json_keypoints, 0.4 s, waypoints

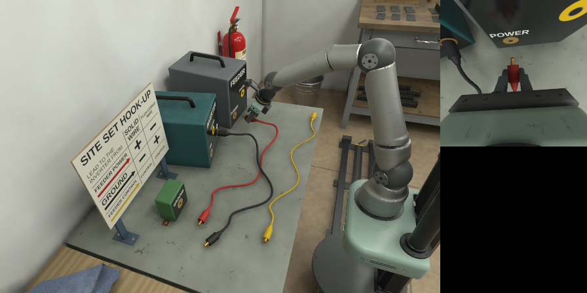R 582 -192 58, 45 -7 -89, -14 -99 0, 23. Base. Camera 271 820 857, 31 -67 -67, -93 -36 -7
{"arm": {"points": [527.9, -183.6, 164.7, 584.6, -170.4, 57.6, 578.4, -212.9, 57.7]}, "base": [0.0, 0.0, 0.000]}

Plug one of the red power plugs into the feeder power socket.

{"arm": {"points": [547.5, -186.2, 161.3, 602.5, -184.3, 54.2, 599.6, -204.1, 54.3]}, "base": [0.0, -0.1, 0.000]}
